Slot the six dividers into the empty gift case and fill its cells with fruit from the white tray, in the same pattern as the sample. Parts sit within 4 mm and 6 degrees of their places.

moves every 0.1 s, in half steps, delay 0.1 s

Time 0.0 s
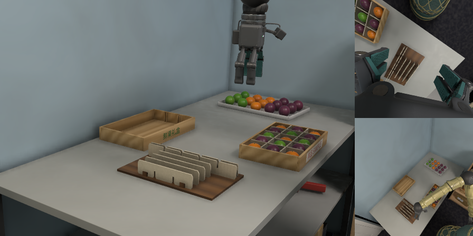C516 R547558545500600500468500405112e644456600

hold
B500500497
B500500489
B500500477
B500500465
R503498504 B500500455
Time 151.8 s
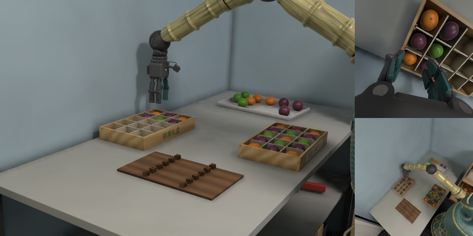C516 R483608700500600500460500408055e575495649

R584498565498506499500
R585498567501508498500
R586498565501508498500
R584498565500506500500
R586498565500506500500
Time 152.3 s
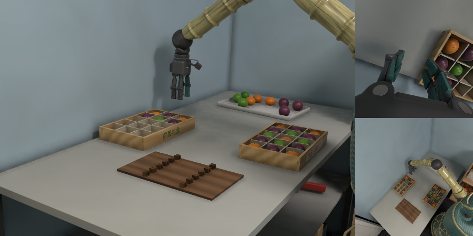C516 R506608718500600500455500411055e588487659

R586500565501508498500
R584500565501508498500
R583498564501506498500
R584498565500506500500
R584498565500506500500
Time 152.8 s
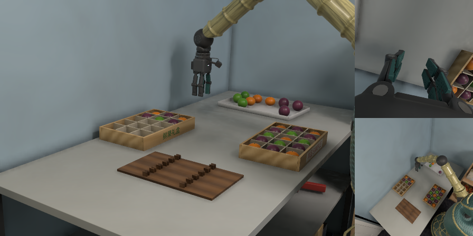C516 R527608734500600500450500414055e601482669

R584498565501506498500
R584500565501506498500
R584498565500508500500
R585498563500508500500
R584498562501506498500
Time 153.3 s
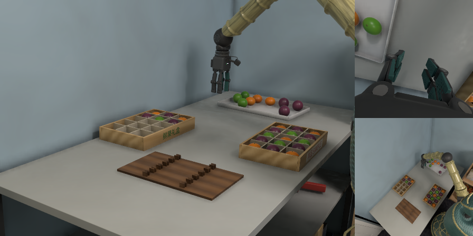C516 R552608754499600499444499417055e615481680

R578498559501506498500
R572500554501506498500
R564502548
R555502544502504501500
R545506535502506501500
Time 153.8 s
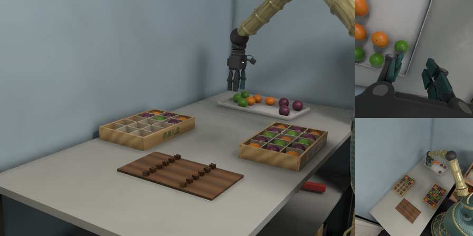C516 R571608769500600500440500420055e627482688

R540510528
R530514521501502498500
R520514514
R510512507
R504508502
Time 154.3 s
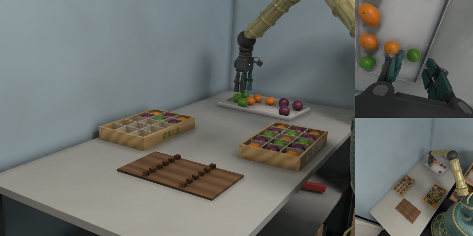C516 R580612775500600500438500422055e632484692

hold
R499500497
hold
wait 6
R501506498
R499516497
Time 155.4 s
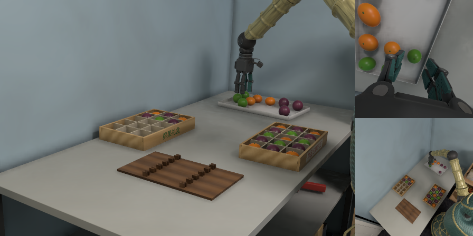C516 R580613776500600500438500422055e632485693

R499532497
R499540497
R501540498
R501534498
R501522498
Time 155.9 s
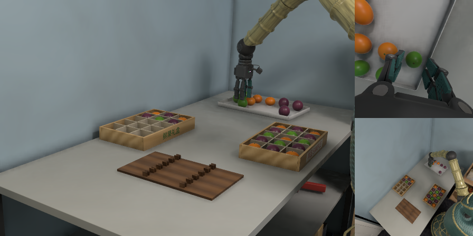C516 R580621775500600500438500422055e630489695

R501512498
hold
hold
hold
R501498498500500500483
hold
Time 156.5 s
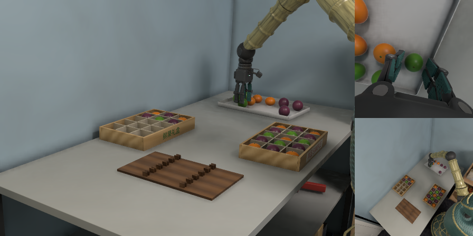C516 R580625775500600500438500422055e629491696

hold
hold
hold
R499498497500500500496
hold
